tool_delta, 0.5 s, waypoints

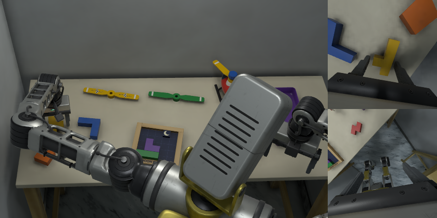R 393 1149 780, 0 100 0, 90 0 -44, 110. L -310 1424 1093, 0 100 0, -98 0 -20, 68. Base. Camera 1448, 4 77 64, 100 -5 0

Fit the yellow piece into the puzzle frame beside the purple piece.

L500500500500500500470 B500500500
